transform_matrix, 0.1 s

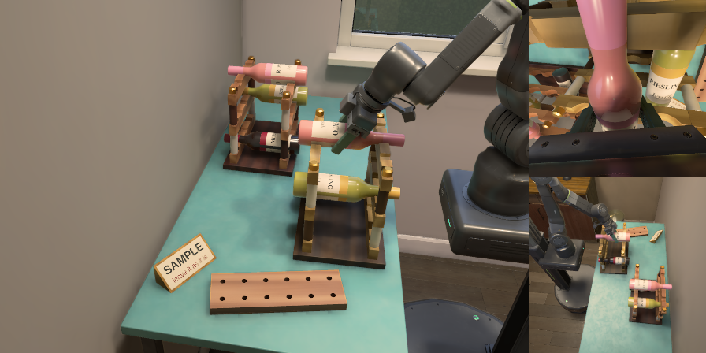R 455 37 244, 45 -19 -87, -4 97 -24, 58. Base. Camera 452 985 757, 15 -82 -55, -98 -19 1
matrix: -0.891 -0.042 0.451 0.455 -0.145 0.970 -0.195 0.037 -0.430 -0.239 -0.871 0.244; gripper: 0.058
base: 0.000 0.000 0.000

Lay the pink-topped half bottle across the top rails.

matrix: -0.893 -0.040 0.449 0.454 -0.142 0.970 -0.196 0.038 -0.428 -0.238 -0.872 0.244; gripper: 0.071
